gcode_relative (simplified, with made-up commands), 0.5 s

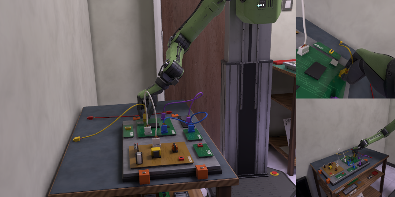R 386 -593 837, 7 -12 -99, 3 -99 13, 4, tips 15 35 123, 16 62 125, 7 45 62, -10 43 55. Base. Camera 1671 -613 1271, -96 3 -27, 4 100 -5

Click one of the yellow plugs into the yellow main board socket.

G91 G1 X2.5 Y-0.1 Z0.5 A1.1 B5.3 C-1.2 S0.0
